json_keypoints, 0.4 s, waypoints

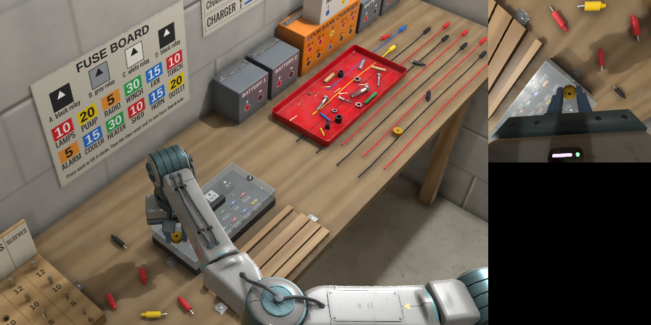R 677 98 72, 0 0 -100, 78 63 0, 24. Base. Camera 123 705 1150, 37 -59 -72, -84 -54 1
{"arm": {"points": [676.9, 98.0, 192.0, 660.1, 83.9, 71.9, 694.3, 111.7, 72.0]}, "base": [0.0, 0.0, 0.000]}

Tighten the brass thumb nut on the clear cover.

{"arm": {"points": [676.4, 98.8, 190.0, 666.2, 101.4, 70.0, 686.0, 97.6, 69.9]}}
